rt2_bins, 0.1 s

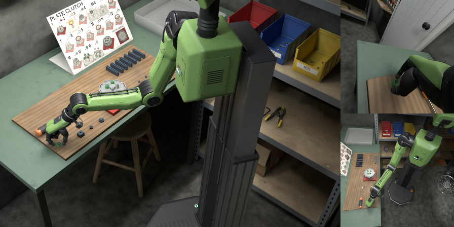R 563 -216 884, -1 0 -100, 99 -17 -1, 14, tips 15 26 125, 15 68 125, 7 43 74, -10 40 66. Base. Camera 561 1164 2317, -24 -69 -69, -96 29 4

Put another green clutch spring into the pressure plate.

0 128 128 128 128 128 128 221 128 130 128 128 126 128 128 128 128 128 128 128 128 128 128
